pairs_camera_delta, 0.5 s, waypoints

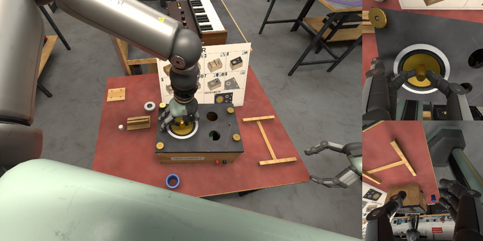R 431 145 509, -57 38 73, -12 84 -52, 70, tips 0 -45 145, 23 44 147, 0 43 147, -23 43 147. L 7 9 594, -1 53 85, 100 -4 4, 15, tips 0 14 142, 23 -87 141, 0 -19 146, -23 -78 145. Base. Camera 1472, 0 -53 -85

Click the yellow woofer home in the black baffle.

R: position x=+0 y=+0 z=+0 rotation rx=+0.0 ry=+0.0 rz=+0.0 grip=+1 thumb thumb_x=+0 thumb_y=+0 thumb_z=+0 index index_x=+0 index_y=+0 index_z=+0 middle middle_x=+0 middle_y=+0 middle_z=+0 ring ring_x=+0 ring_y=+1 ring_z=+0 | L: position x=+0 y=-3 z=-5 rotation rx=+0.0 ry=+0.3 rz=-0.1 grip=-15 thumb thumb_x=+0 thumb_y=-35 thumb_z=-24 index index_x=+0 index_y=-2 index_z=-1 middle middle_x=+0 middle_y=+56 middle_z=-47 ring ring_x=+0 ring_y=+0 ring_z=+0 | base forward=+0 left=+0 turn_left=+0.0
